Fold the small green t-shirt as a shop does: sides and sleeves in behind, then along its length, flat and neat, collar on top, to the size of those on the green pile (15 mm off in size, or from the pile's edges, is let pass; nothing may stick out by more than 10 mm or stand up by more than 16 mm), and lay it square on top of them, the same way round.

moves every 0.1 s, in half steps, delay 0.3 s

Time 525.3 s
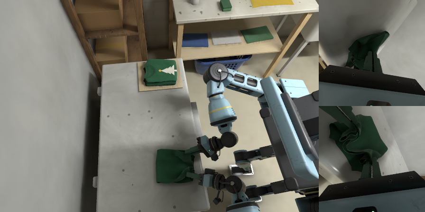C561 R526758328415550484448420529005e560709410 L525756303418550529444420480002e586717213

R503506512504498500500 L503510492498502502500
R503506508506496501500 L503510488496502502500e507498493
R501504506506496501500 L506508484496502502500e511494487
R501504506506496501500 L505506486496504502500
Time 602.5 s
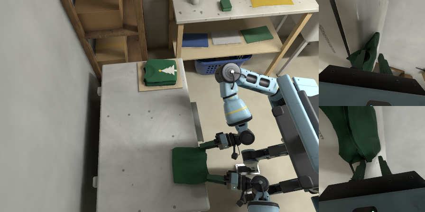C561 R545760336407533485468406493037e574705409 L549760299406528517474404513038e600734214

R522498502 L520498500e498494502
R524498502 L524498498
R524498504500500500504 L524498500500500500504
R522498504 L516500500
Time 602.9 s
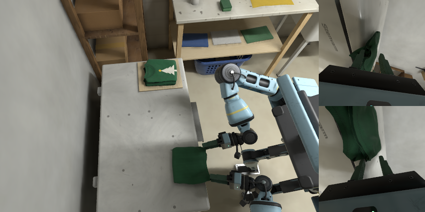C561 R549760337407533485468406493041e573706408 L553760300406528517473404513042e599734214

R516498502e499494492
R510500499
hold
hold
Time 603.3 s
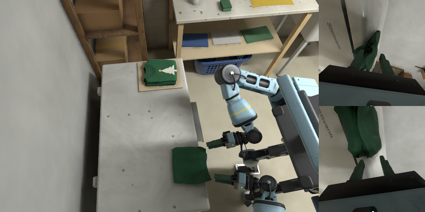C561 R553759338407533485468406493045e573706408 L556760300406528518474404513046e599734214

L500500502
R498500502500500500506 L500500502500500500506
R500504500500498502500 L500502500500500502500
R500508498500498504510 L502504500500500504510
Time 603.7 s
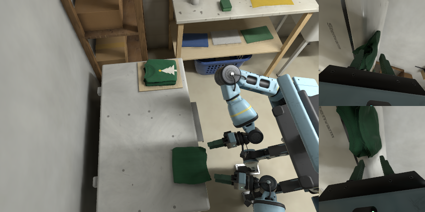C561 R554759338407533485468406493045e573705406 L556760300406528517473404513046e599734214

R500510498500496504500 L502506500499502506500
R500510496500496504506e499500490 L502506500499502508506
R501512494499496506500e501474468 L502508500499502508500
R500512496499496506506e507452448 L502508500501502508506
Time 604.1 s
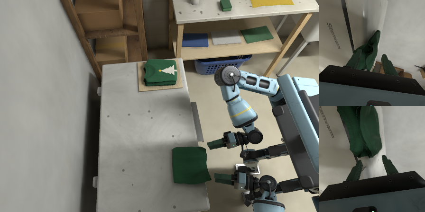C561 R554761338406531484470405493058e573706406 L557760300405527518475404513058e599735214

R500514496499496506500e508448442 L502508500501502510500
R498518496499496506506e510456435 L502512500499502510506
R496520498500498504500e510470439 L500514500499502512500
R494520497500500504500e507484444 L498516500499502512500
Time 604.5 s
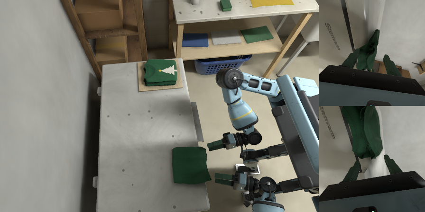C561 R554764336406526480475404493070e574698396 L557762300404519519483402513070e600738214

R492514495500502504500e504494460 L500516502499500512500
R490508495e502498480 L500518502499500510500
R484504496500500502500e503494490 L500512502499500510500
R480502496e502490496 L498508502499500508503
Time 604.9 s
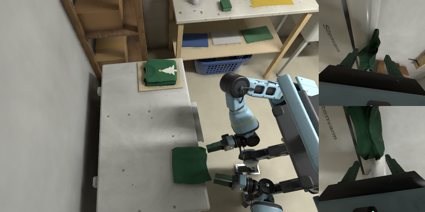C561 R553768336405523479478403493076e575694386 L557765300403512520491402515076e601741214

R480500496e504490498 L488506503500500504500
R478500496e504490498 L480502504
R480502496e502492500 L478500504
R482500496e502494500 L479500506
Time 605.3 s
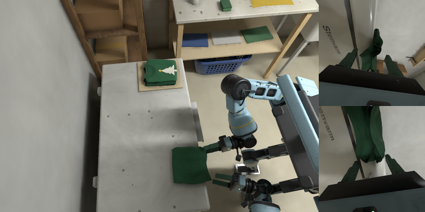C561 R549768335405522479479402493076e576694383 L556768300402506520497401515079e601745215

R486500497e502494498 L483500506
R488500497e502494498 L484500502
R488500497e502492498 L486500503
R490500499500500500496 L488500503500500500495
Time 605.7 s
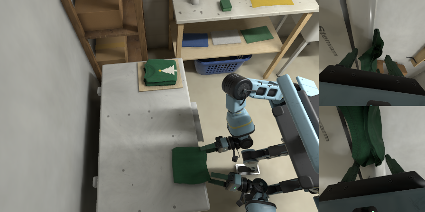C561 R545768334405522479479402493076e576692383 L552768302402505520498401515079e600744216

R494498499 L494498501
R500494500500500498489 L500494500500500500492
R502490500 L502492500
R504490500500500500490e499500514 L504490498500500500492
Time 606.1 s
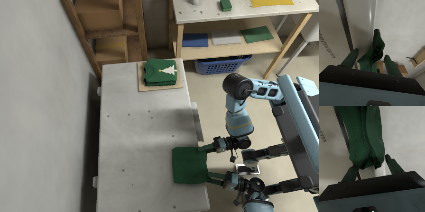C561 R543768333405522479479403493072e577691382 L549768302402505520498401515074e599744217

R506492501500500500492e496504516 L504490498
R508490501500500502493 L506492499500500500492
R508490501e499500508 L506492499
R508492501500500500491e499502512 L506492499500500500495
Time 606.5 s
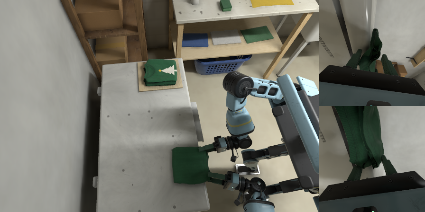C561 R544767334405523479478403493054e577690384 L549766302402505520498401515058e599743217

R506494503e499500512 L504492500
R504494500 L504492500
R502494500
R502498500
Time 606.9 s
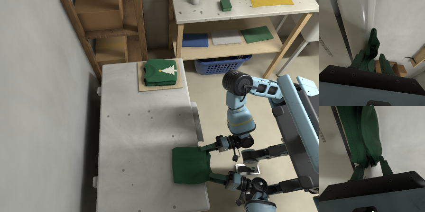C561 R545765334405523479479403493042e577690386 L551764302402506520498401515045e599742216

hold
L500500500
hold
R496500500
R492498499
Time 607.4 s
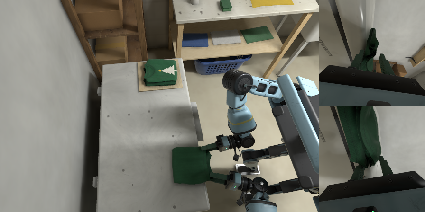C561 R546764334405522479479403493042e577690387 L551763302402505520498401515045e599742216

R490496499e499500510
R490496499500500500496e496506518
R492498499
R494500499
hold
